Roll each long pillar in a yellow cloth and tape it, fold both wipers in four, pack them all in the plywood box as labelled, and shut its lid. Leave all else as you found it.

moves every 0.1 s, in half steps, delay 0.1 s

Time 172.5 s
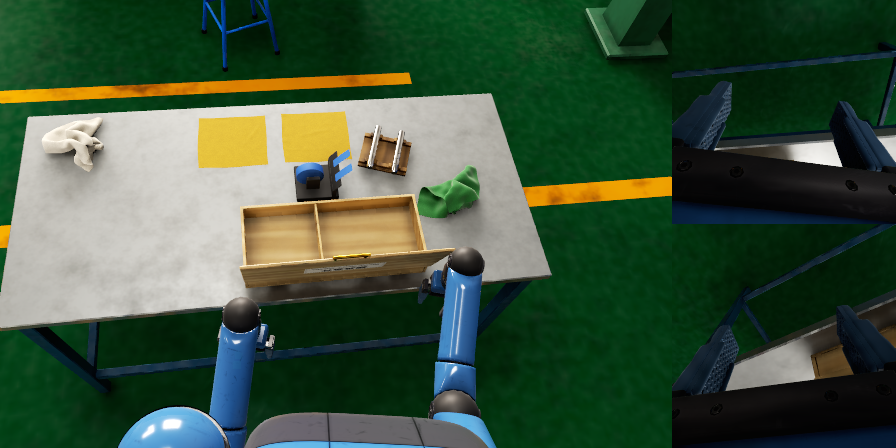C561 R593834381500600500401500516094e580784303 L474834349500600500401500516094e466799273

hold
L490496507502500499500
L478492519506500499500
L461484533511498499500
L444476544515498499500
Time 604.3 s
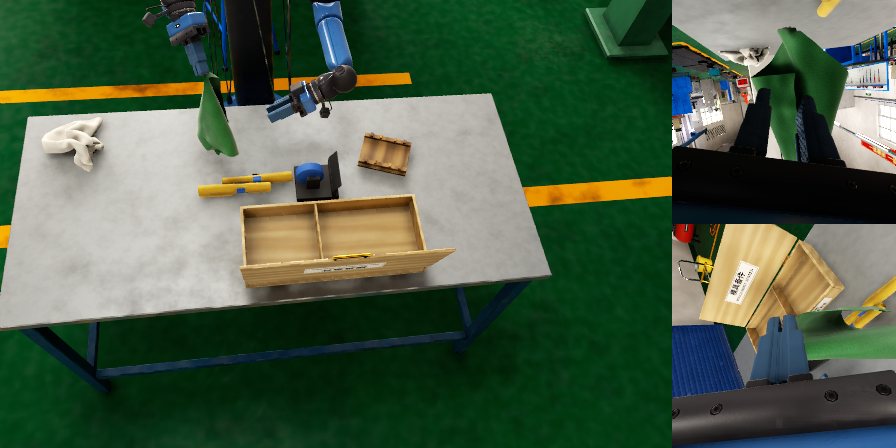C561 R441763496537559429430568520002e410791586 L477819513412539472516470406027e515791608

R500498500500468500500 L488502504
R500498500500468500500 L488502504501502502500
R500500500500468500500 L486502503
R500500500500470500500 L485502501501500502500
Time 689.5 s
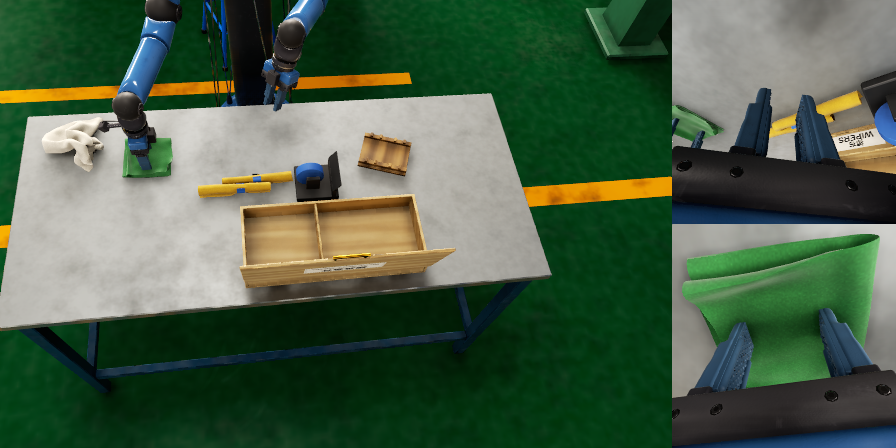C561 R385861501500600499484501599064e401788578 L479830530477592470579500439026e513793623

R494504501
R497504499501500502500
hold
R500504500
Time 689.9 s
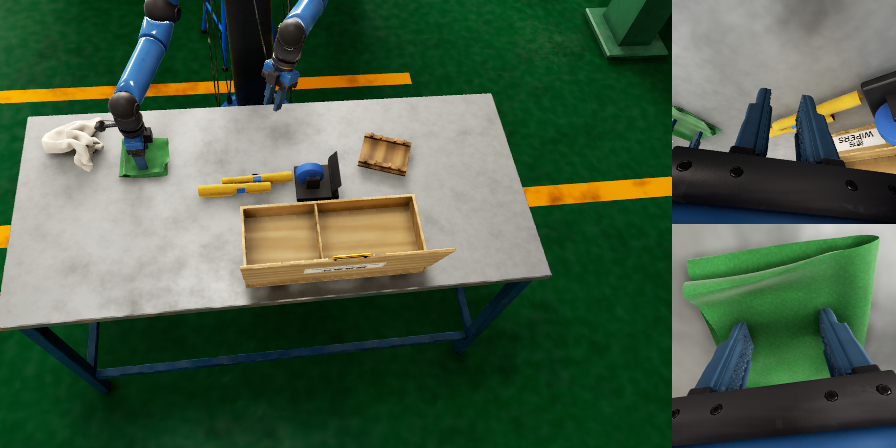C561 R384861500500600499485501599064e401788578 L479830530477592470579500439026e513793623

R500492500500500500497
R498480501
R498466501502504499492
R497454504502512499494
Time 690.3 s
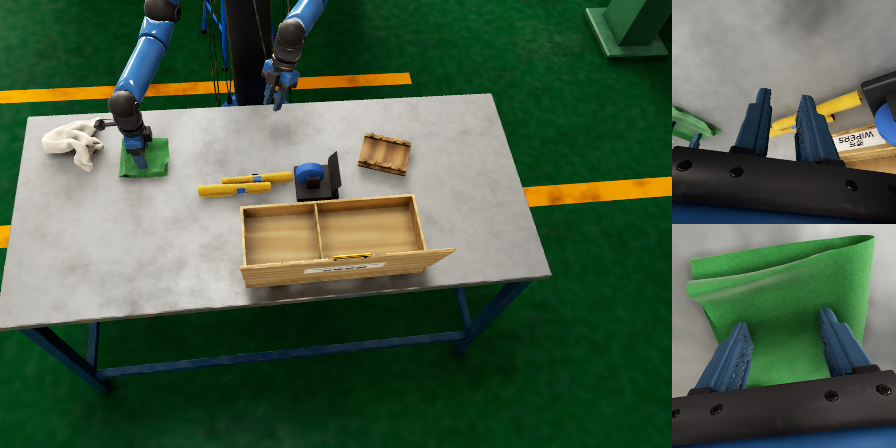C561 R384858501500600500485500599062e401789578 L479830530477593470579500439026e513793623

R490452503501522497500
R486456503500530496500
R481462503500534496497
R477466503500534496500
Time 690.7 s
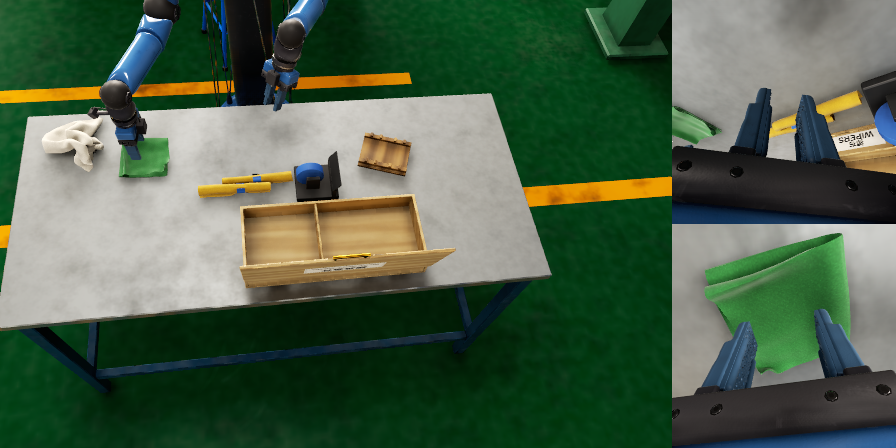C561 R381848501502600499504500600058e400789579 L479830530477592470579500439026e513793623

R474468503500534496492
R474470503501534497500
R472474504499534498490
R472474504498534496500
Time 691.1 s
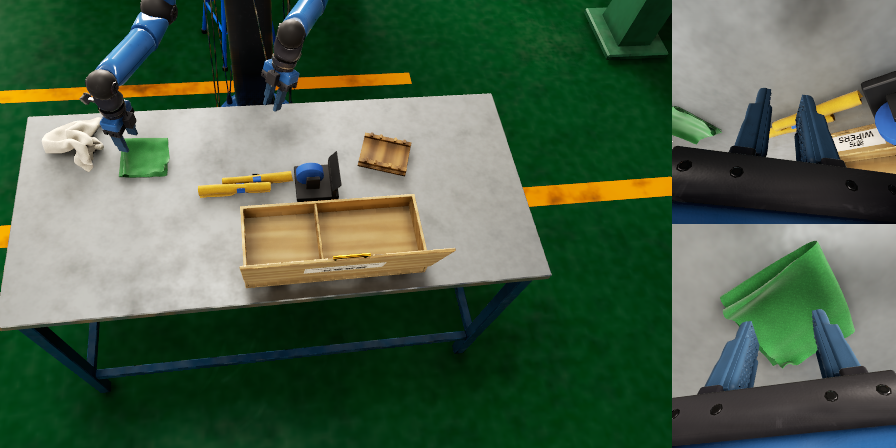C561 R376841502505600498530500596048e398788579 L479830530477593470579500439026e513793623

R474476503498536496500
R475476500498536496500
R473478501498534496495
R471478502496534497500
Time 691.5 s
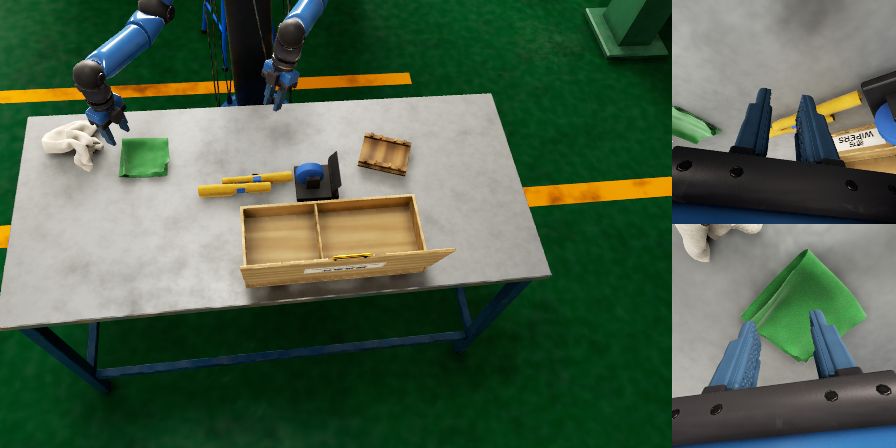C561 R370835502507600495554501584043e396788578 L479830530477592470579500439026e513793623

R472478504495534496500
R474480503495534496500
R471480502496534497496
R470482503498534496500
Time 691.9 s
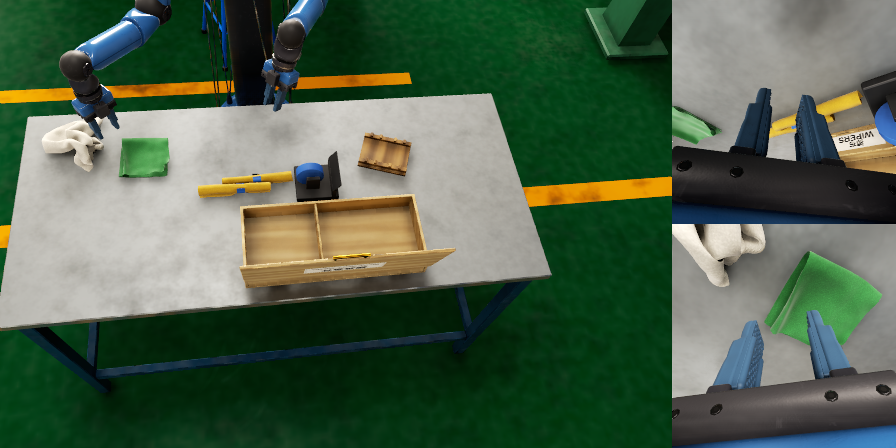C561 R364831503508599490574501567039e394788579 L479830530477592470579500439026e513793623

R469484501498534496500
R469486501496534497500
R473488501496530497497
R479490502496524497500
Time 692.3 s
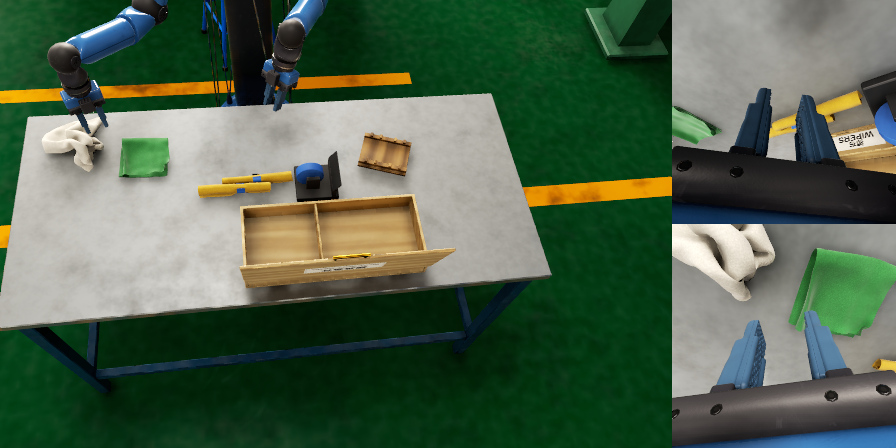C561 R357828503507599486589500546036e391788579 L479830530477593470579500439026e513793623

R487494500497514499500
R494498501500506500500
hold
hold
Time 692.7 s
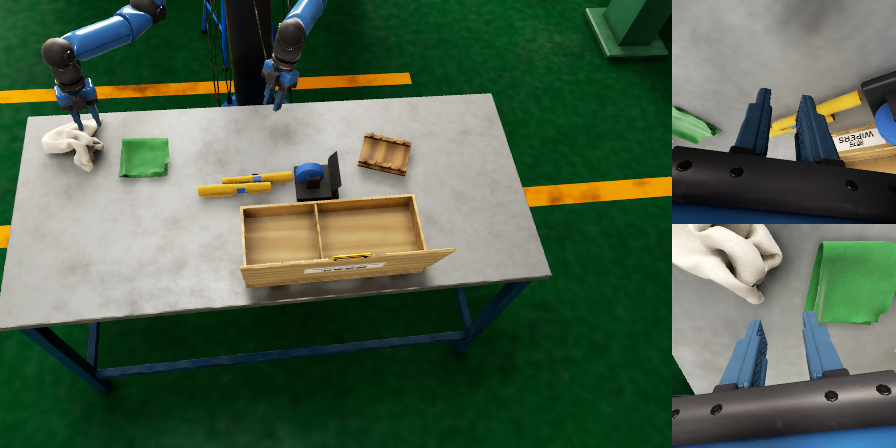C561 R354827503506599484593500537036e391788579 L479830530477592470579500439026e513793623

R495502507500502500500
R486504517503504501500
R476508527503508501500
R471510534503510501500
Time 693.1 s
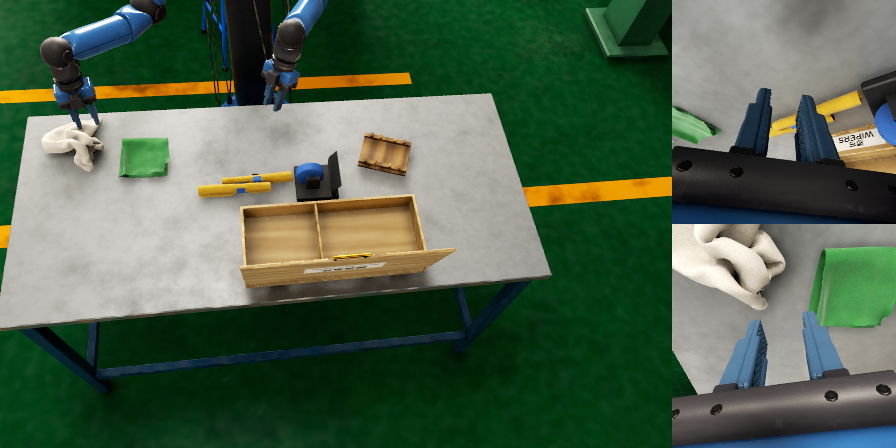C561 R351828506506599485594500534036e391788580 L479830530477593470579500439026e513793623

R468512538503510501500
R468512538504510503500
R470510537504512503500
R470510537504512500500
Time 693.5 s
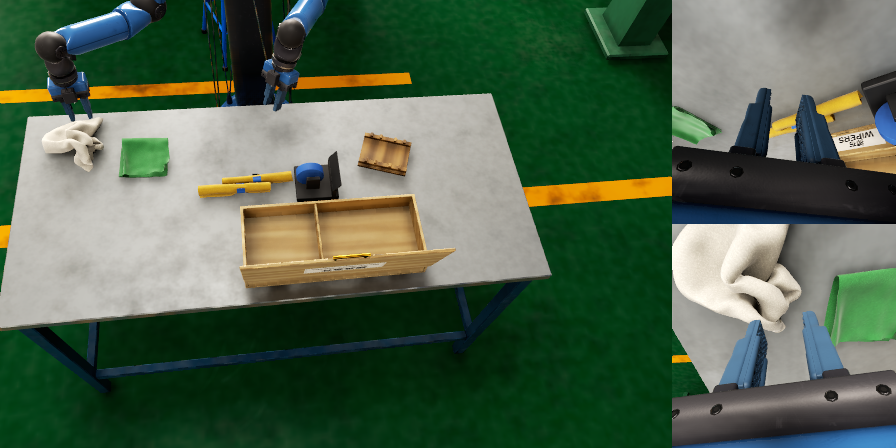C561 R344830515503599487597500526036e390789584 L479830530477592470579500439026e513793623

R468510538504510500500
R469510535504510503500
R475508529504508503500
R482506521503506501500
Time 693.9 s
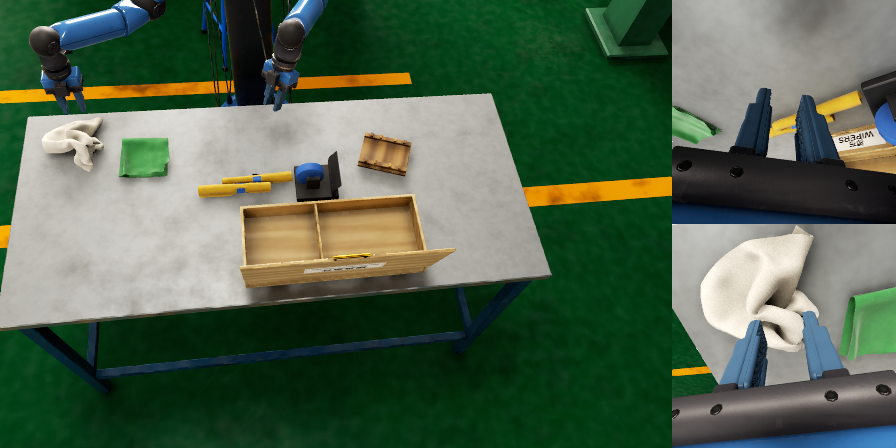C561 R338832522502599490598500519036e390789586 L479830530477592470579500439026e513793623

R491504512
hold
hold
hold
R501498502499506498500
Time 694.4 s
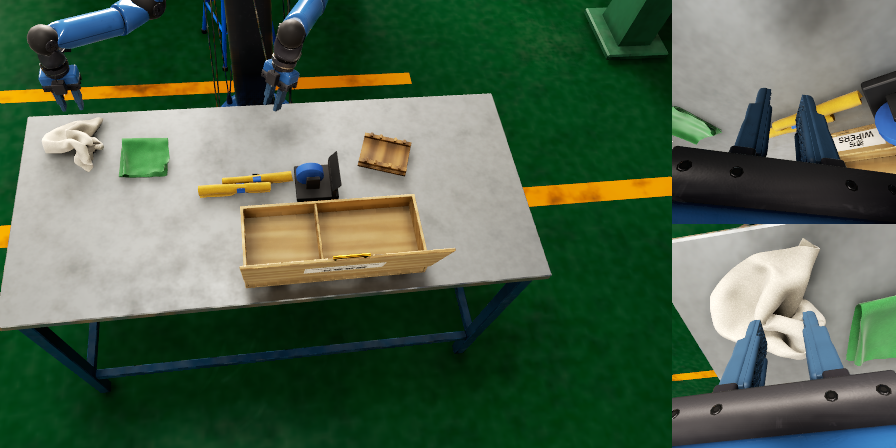C561 R337833523502599490598500517036e390789587 L479830530477593470579500439026e513793623

R500498504499514494505
R501500506499522489500
R502500508500528487507
R502502508500530487500
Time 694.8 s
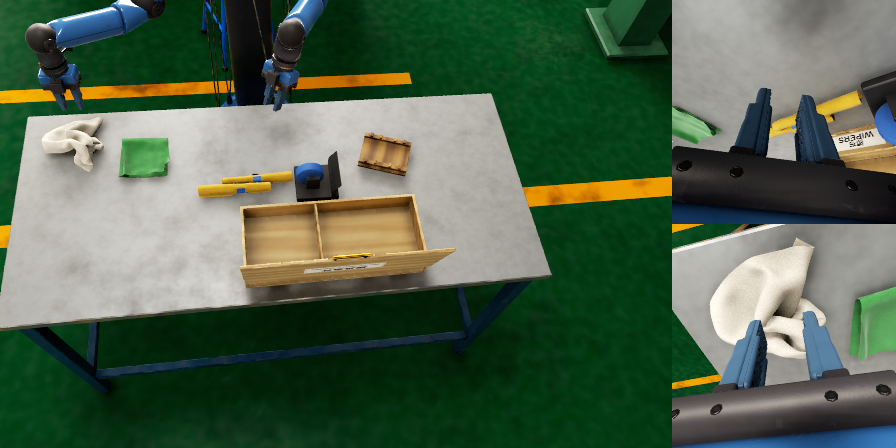C561 R337833524506599489600495505040e389789587 L479830530477592470579500439026e513793623

R503502510500530487503
R503502510500530487500
R503504510500530487503
R503504510500530487500
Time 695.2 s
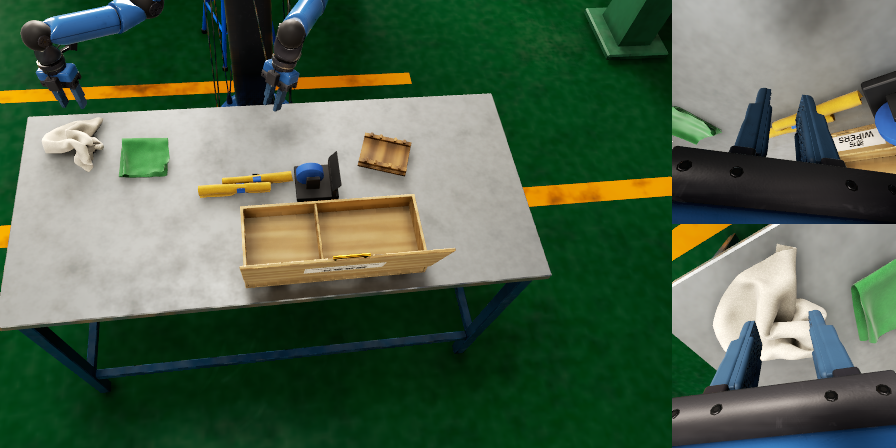C561 R338833526513598486597484482049e388789588 L479830530477593470579500439026e513793623

R504504512500530487503
R503504510500530487500
R501504511500530487503
R501504511500530487500
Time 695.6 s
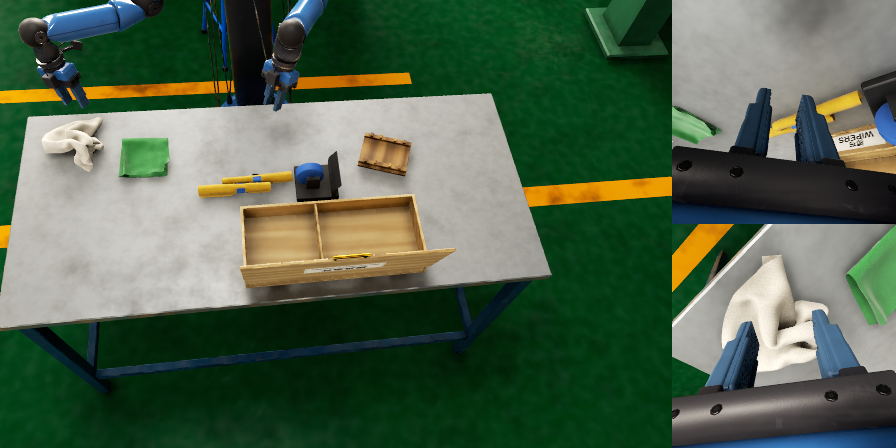C561 R338835529520596482588475460055e388789589 L479830530477592470579500439026e513793623

R504506512500530487503
R504506512498528488500
R503506510498530488503
R503506510496530488500
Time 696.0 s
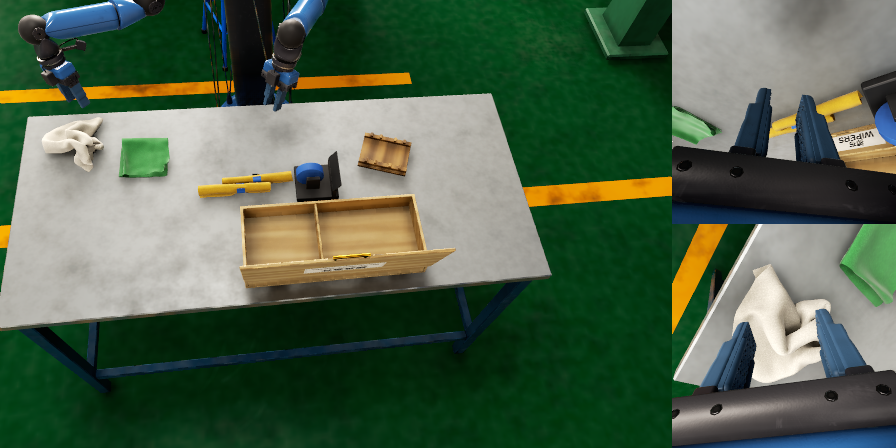C561 R339836531525594476574466442061e389790592 L479830530477593470579500439026e513793623

R501508511494528489500
R503510510491528491500
R503512510487530493500
R505514509485530494500
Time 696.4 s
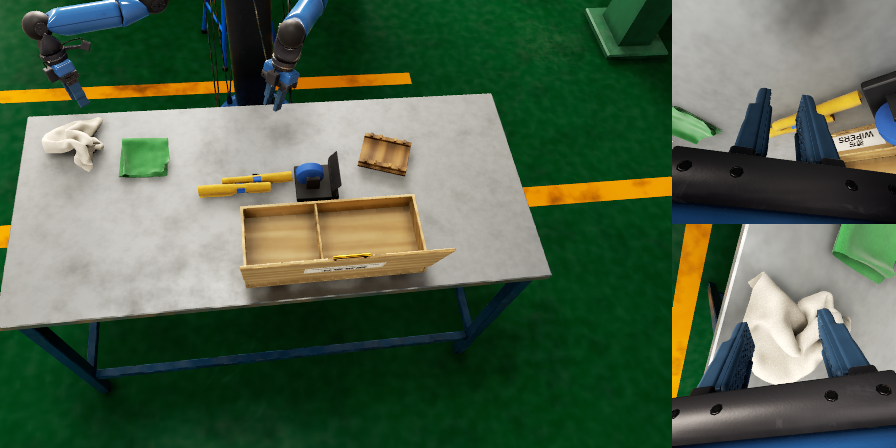C561 R339838533525590466556457429061e393791596 L479830530477593470579500439026e513793623

R505516509486528496504
R505518509486528496500
R506522511485530494505
R507524510485530494500
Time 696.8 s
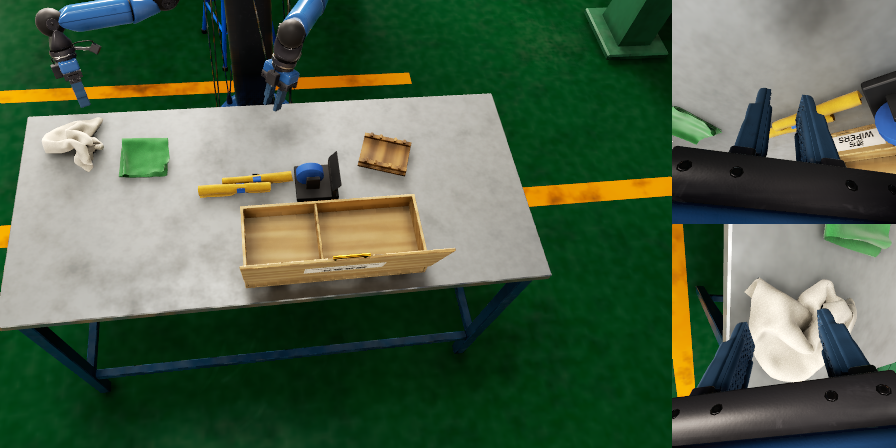C561 R340842535520585451538448424064e401792602 L479830530477592470579500439026e513793623

R507526510485528494500
R507526512485528494500
R509528513486530496503
R509528513486530496500
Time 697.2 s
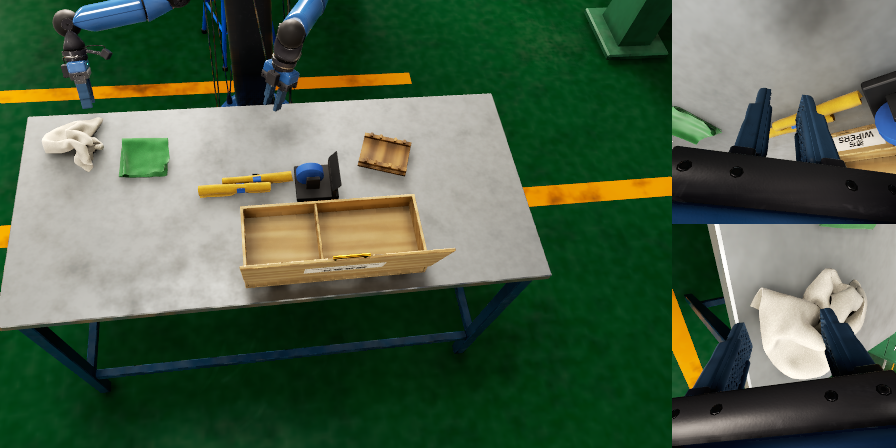C561 R342848537511578439518438424069e409793606 L479830530477593470579500439026e513793623

R509528513485528494500
R506524511488522495500
R504518507492516498500
R502510504496508500500
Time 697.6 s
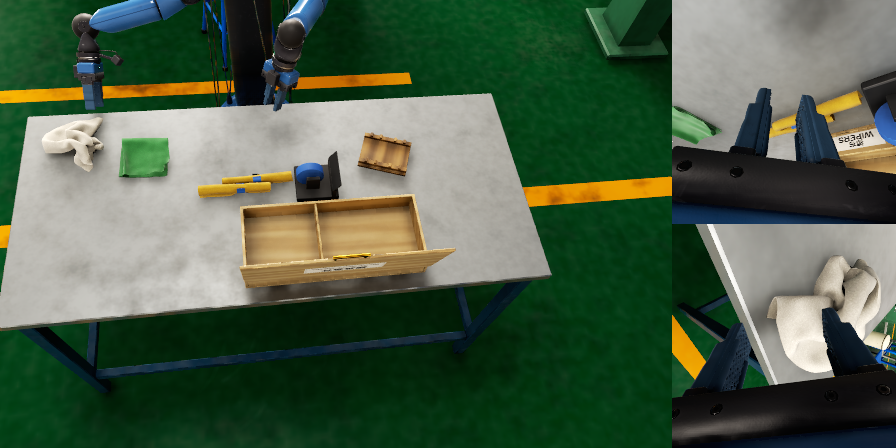C561 R343853540501572430501430428069e416792608 L479830530477592470579500439026e513793623

hold
hold
R502502504497500499503
R503508505493500499505
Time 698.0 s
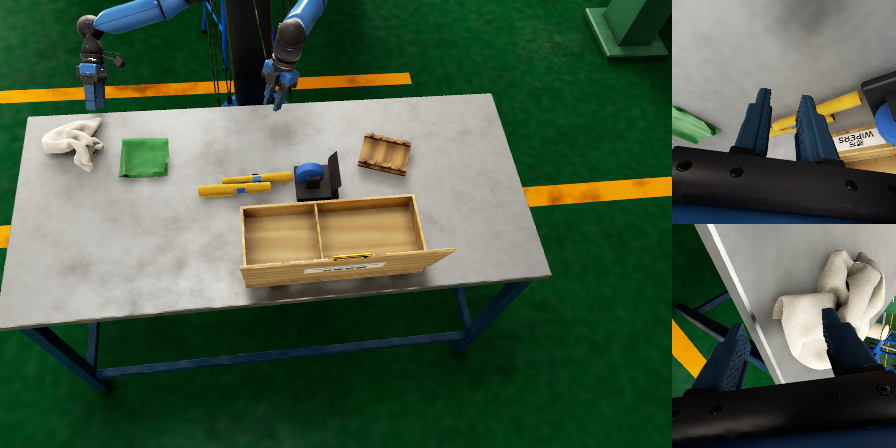C561 R344854540500571429500429429069e416792608 L479830530477593470579500439026e513793623

R502514508491498500500
R502518508488496499508
R502520508487496500500
R502520508487498500500
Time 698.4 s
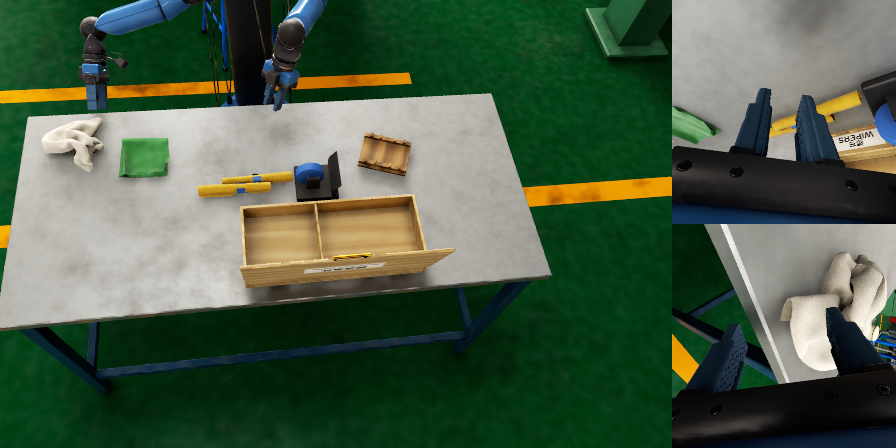C561 R344858542501565424501424435077e415792607 L479830530477592470579500439026e513793623

R501520506487498500500
R501520506487498500500
R501522506488498499500
R500522504488500499503
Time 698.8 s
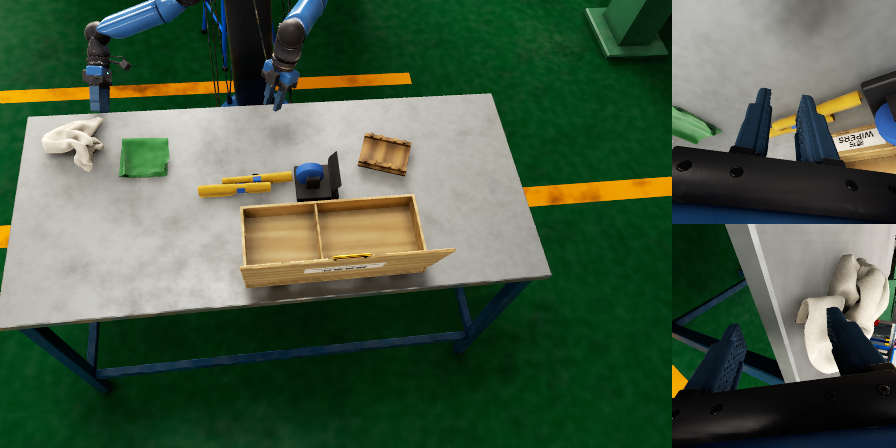C561 R345862543503557418502418443077e412792606 L479830530477592470579500439026e513793623

R501522502488500499500
R501522502491500500500
R500518500
R502514499
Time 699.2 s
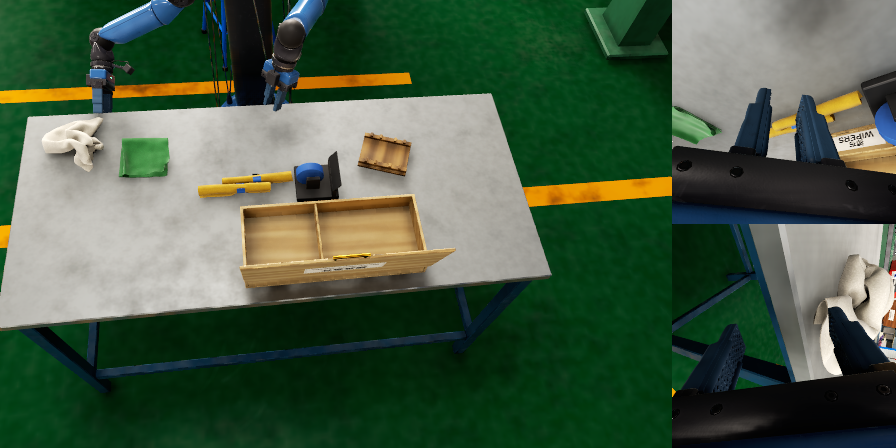C561 R345867544503550414502413450080e408793605 L479830530477592470579500439026e513793623

hold
hold
R500500500
hold
hold
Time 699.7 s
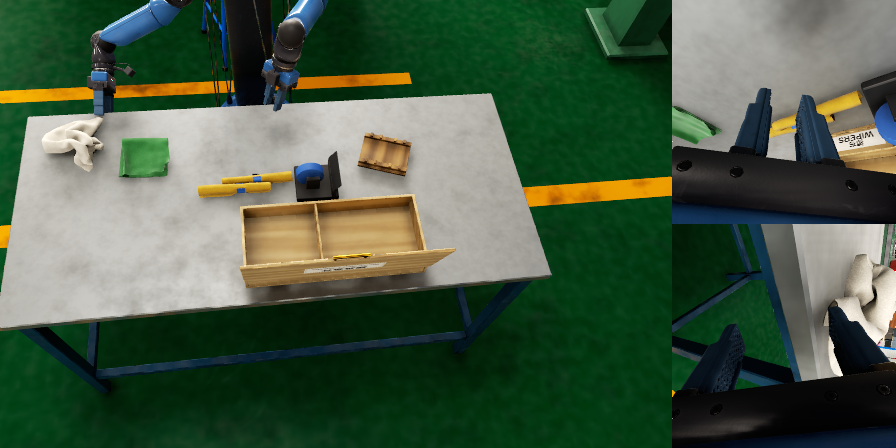C561 R345869543503550414502414450080e408793605 L479830530477592470579500439026e513793623

R499500498
R501502497
R502502495
R502502495
R500502496
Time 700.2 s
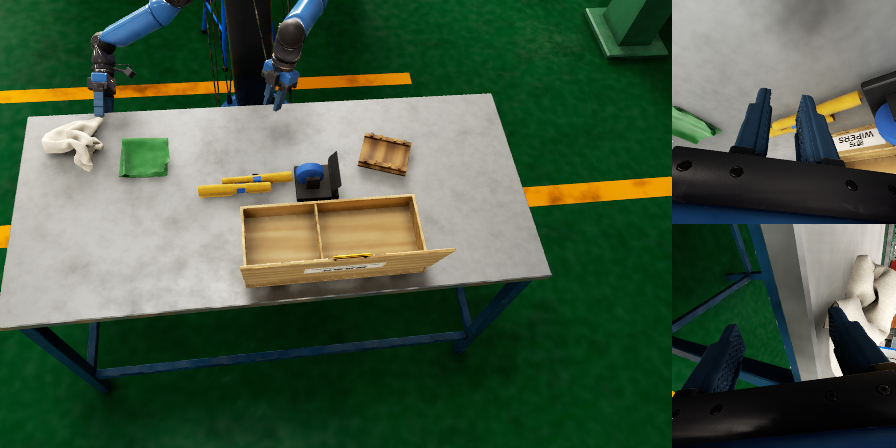C561 R345869542503550414502414450080e407793605 L479830530477592470579500439026e513793623

R500504496
hold
R500502500
R500502500
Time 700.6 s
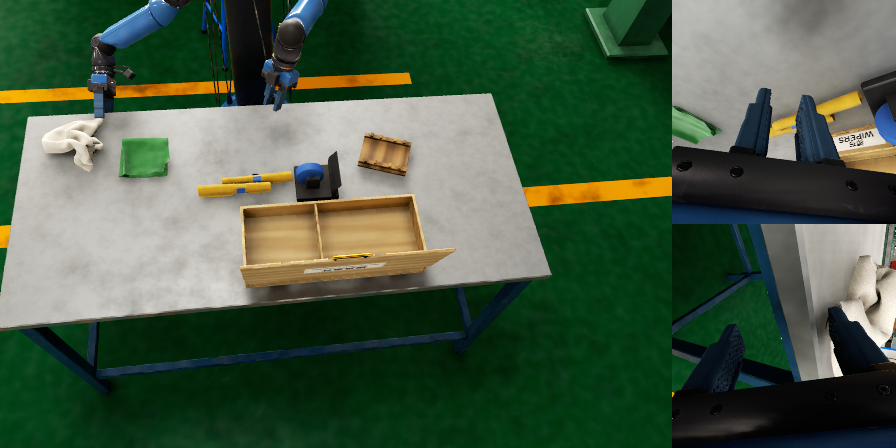C561 R345870542503550414502414450080e407793605 L479830530477593470579500439026e513793623

R500502500
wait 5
R500500500
R500498500
hold
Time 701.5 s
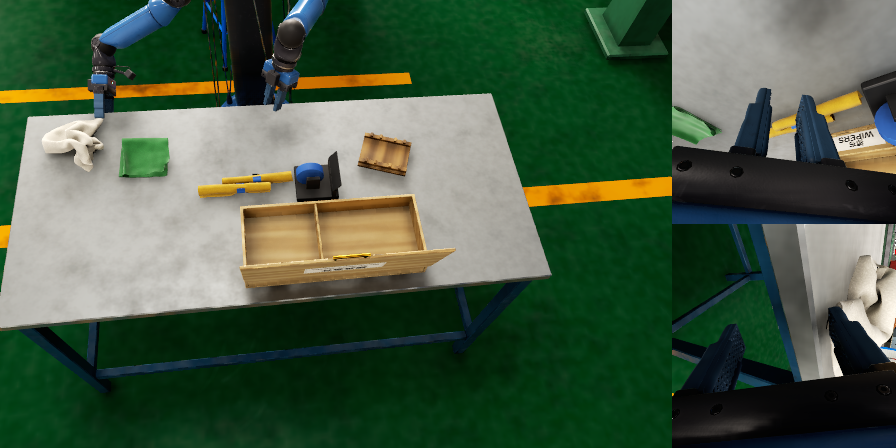C561 R345870542503550414502414450080e406793605 L479830530477592470579500439026e513793623

R499498498
R498498496
R497498495
R499498494
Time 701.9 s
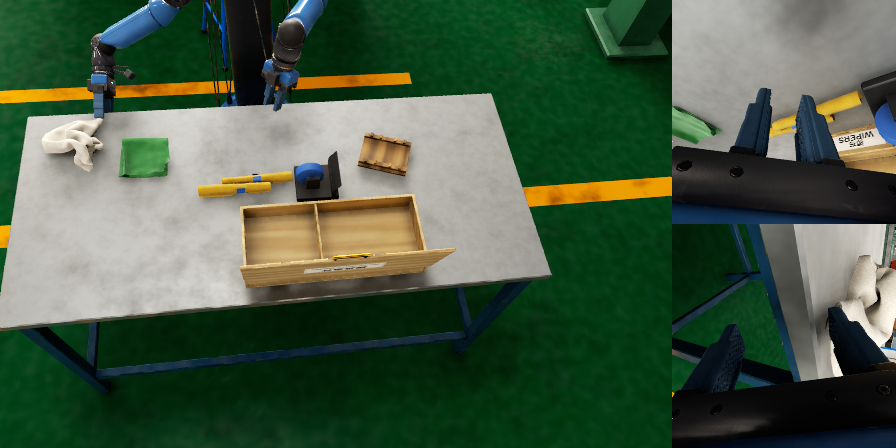C561 R345870541503550414502414450080e406793605 L479830530477593470579500439026e513793623

R500500496
R501502497
R499504498
hold
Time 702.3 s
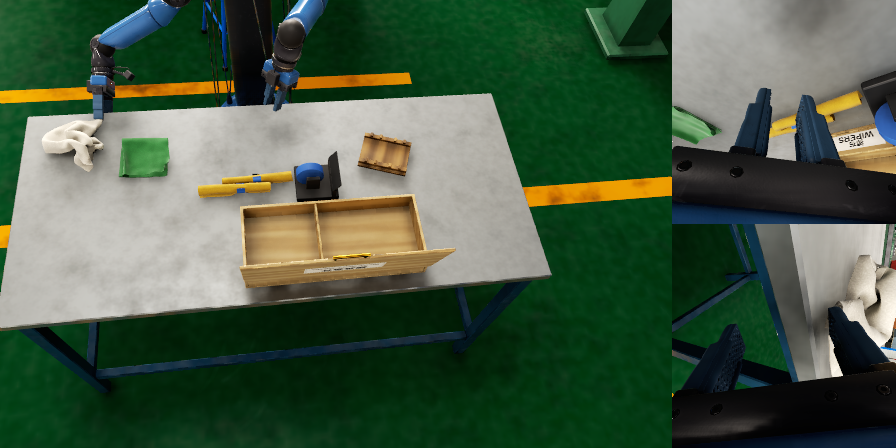C561 R345870540503550414502414450080e406793604 L479830530477592470579500439026e513793623

hold
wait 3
R499502503
R501502506
R500502509
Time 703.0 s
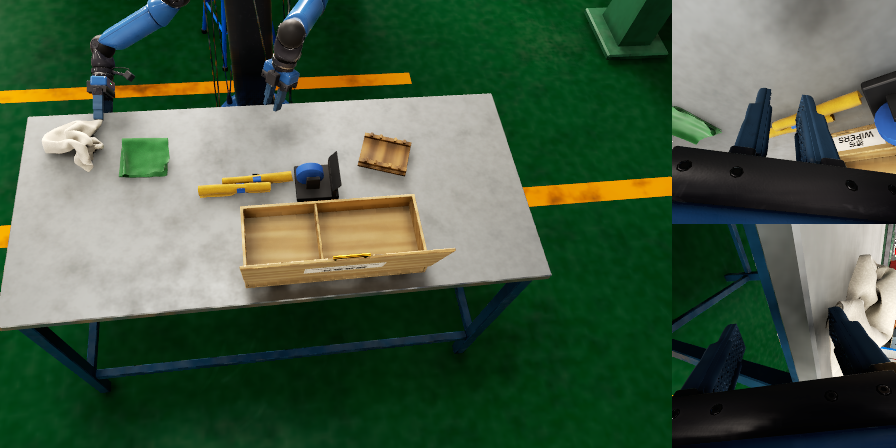C561 R344870541503550413502413450081e406793604 L479830530477592470579500439026e513793623

R499502512
R499502512
R500502513
R499502514
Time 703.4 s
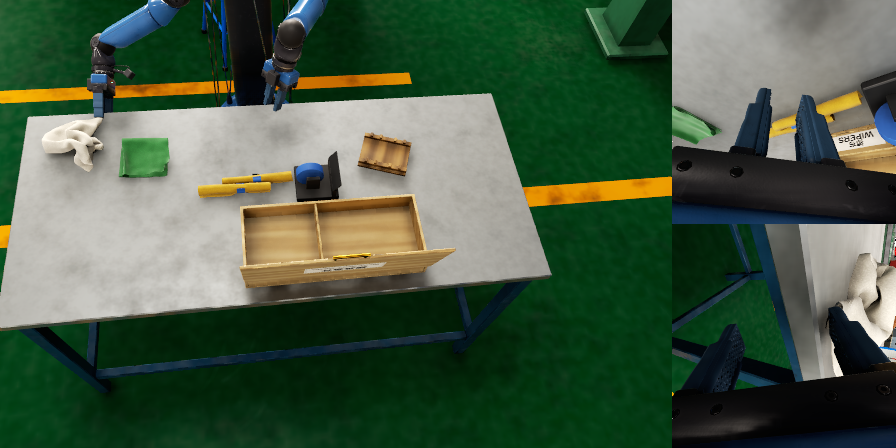C561 R344870543503550413502413450081e406793605 L479830530477592470579500439026e513793623

R499502514
R500502513
R499502512
R500502509
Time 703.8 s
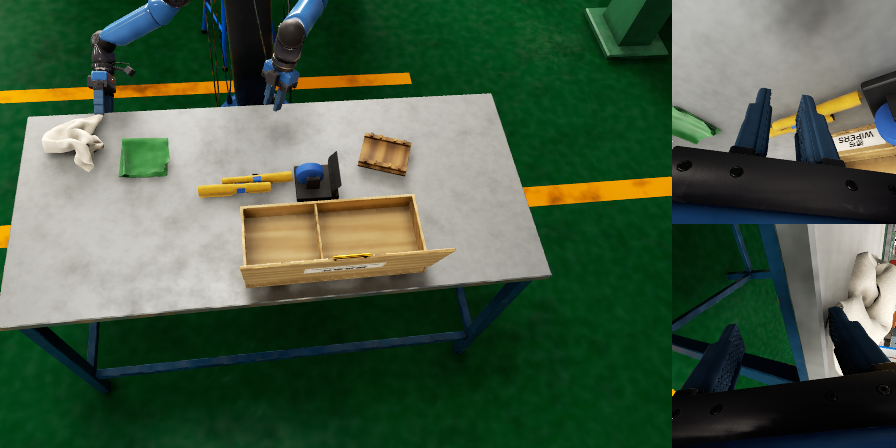C561 R344870546503550413502413450081e406793605 L479830530477592470579500439026e513793623

R501502506
hold
hold
R500502500
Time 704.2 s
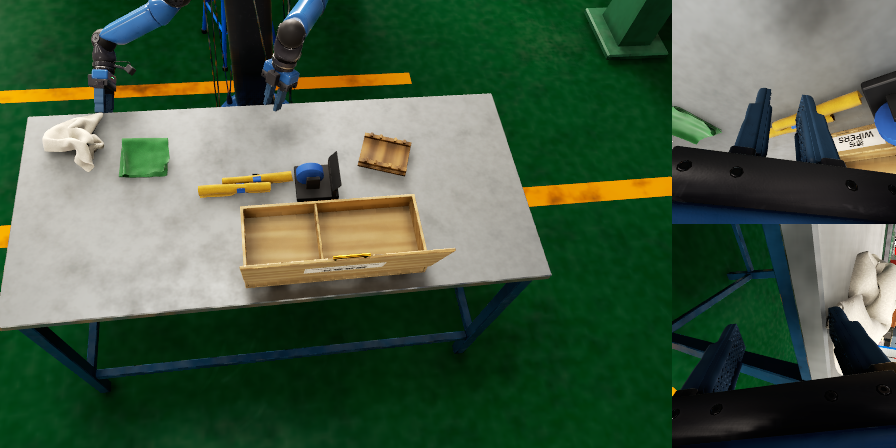C561 R344870547503550413502413450081e406793605 L479830530477592470579500439026e513793623

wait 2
R499502503
R499502507
R499502507
R499502507
R499500507
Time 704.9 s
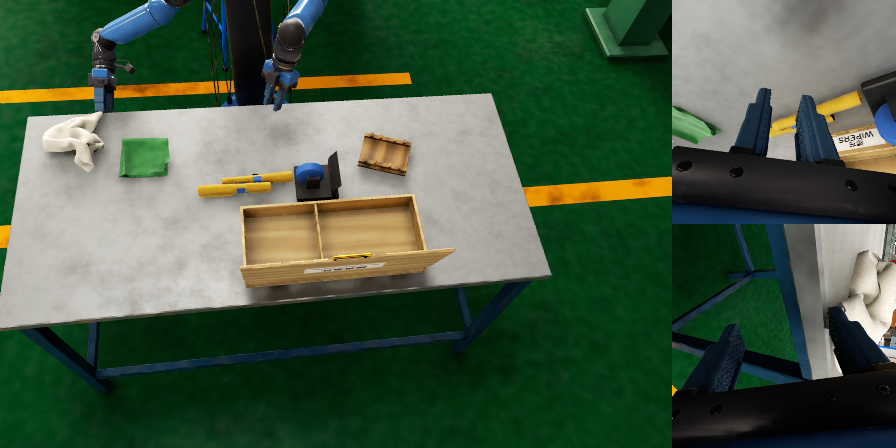C561 R344870548503550413502413450080e406793605 L479830530477592470579500439026e513793623

R499500507
R500500504
hold
hold
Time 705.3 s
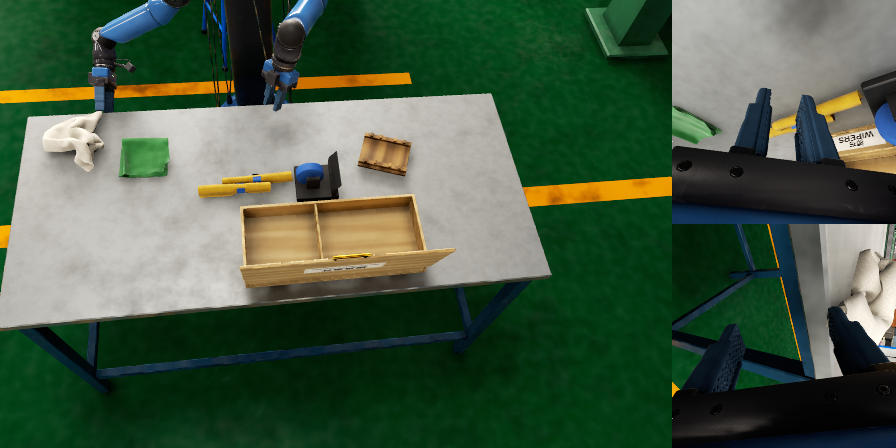C561 R344870549503550414502414450080e406793605 L479830530477593470579500439026e513793623

R501498502
R500494500
R499494498
R498496496
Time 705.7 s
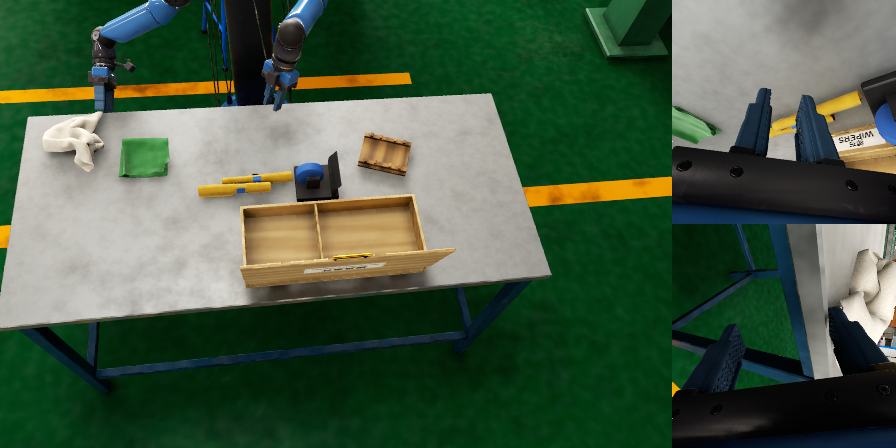C561 R344869549503550414502414450080e407793605 L479830530477592470579500439026e513793623

R496498493
R495498491
R497500490
R500500491
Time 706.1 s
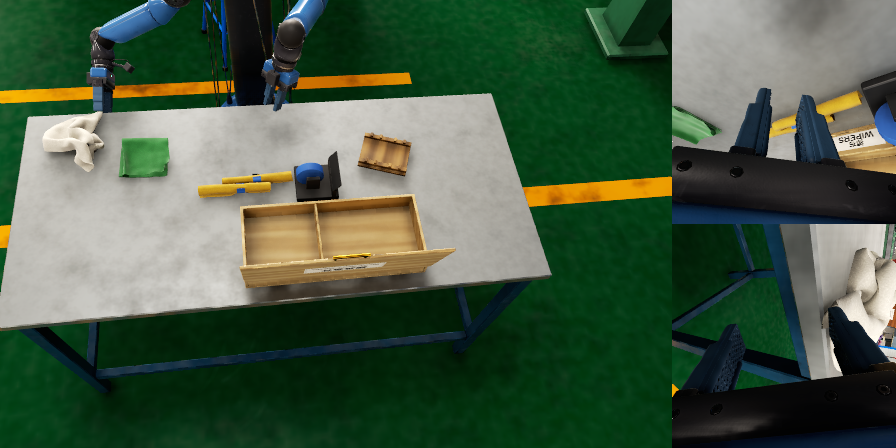C561 R343869548503550414502414450080e406793605 L479830530477592470579500439026e513793623

R499502494
R500504496
R499504498
R500502500
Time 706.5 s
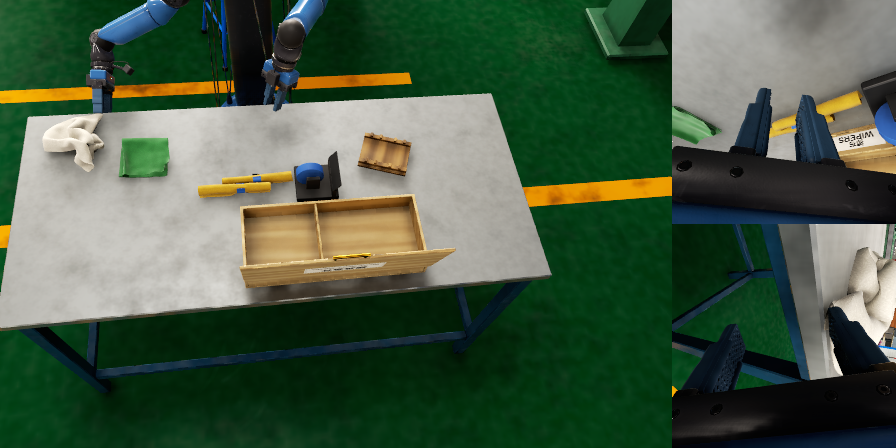C561 R343870546503550414502414450080e405793605 L479830530477592470579500439026e513793623

R500502500
R500502500
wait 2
R499502503
R500502504
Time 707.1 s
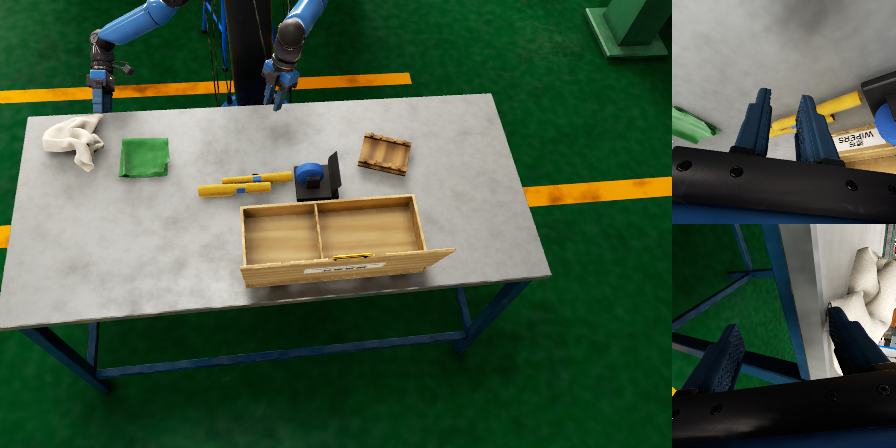C561 R343870547503550413502413450081e405793604 L479830530477592470579500439026e513793623

R499502507
R499502510
R499502510
R500502509
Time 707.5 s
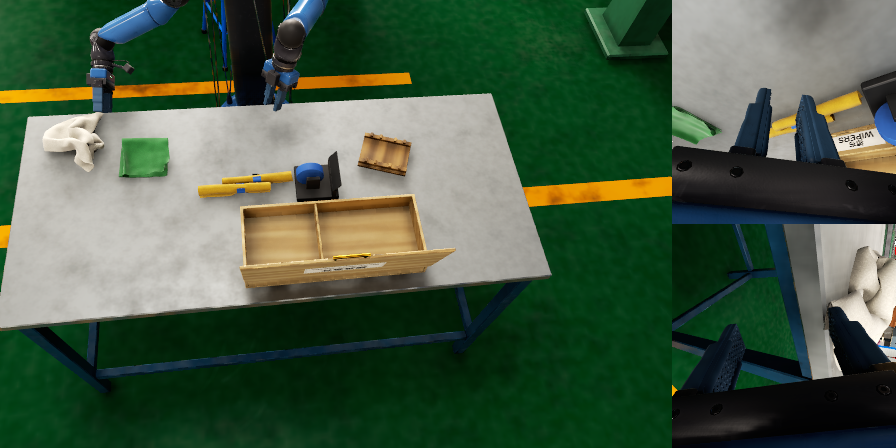C561 R343870548503550413502413450080e405793605 L479830530477592470579500439026e513793623

R499500507
hold
hold
R501500502
hold
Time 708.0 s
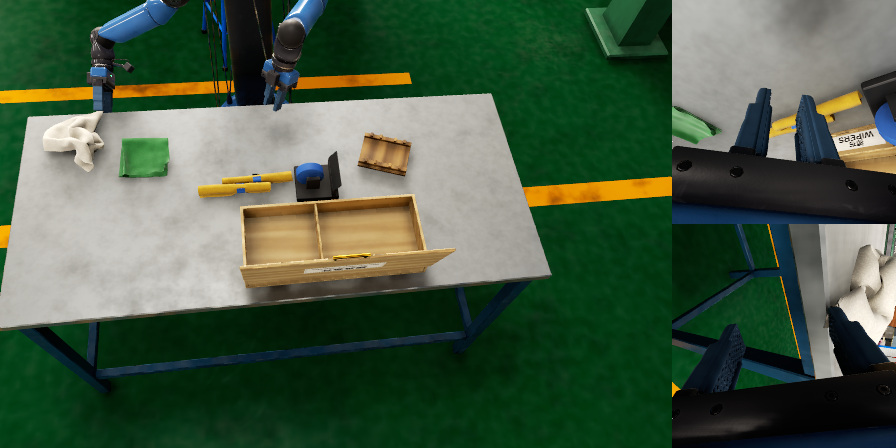C561 R343870550503550414502414450080e405793605 L479830530477592470579500439026e513793623

hold
R499498498500500500493
R499496498500500500486
R501494497
R501492497500500500487
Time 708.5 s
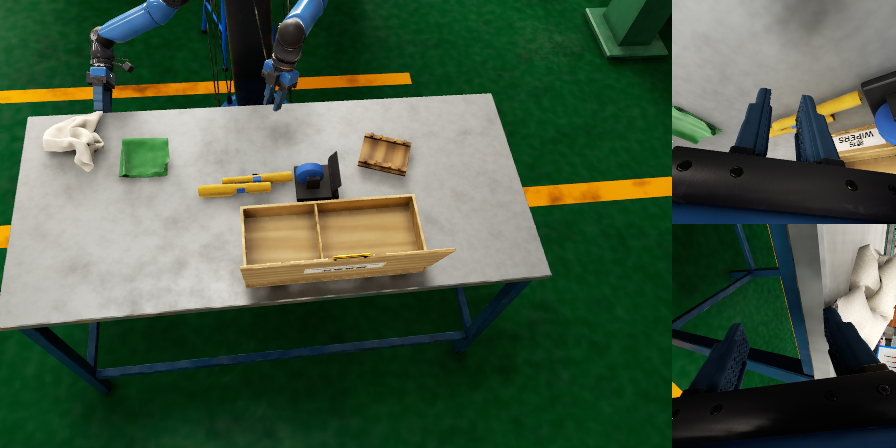C561 R343869549503550414502414450066e406793605 L479830530477593470579500439026e513793623

R501492497
R500494496500500500493
R500494496
R500492496499500498493
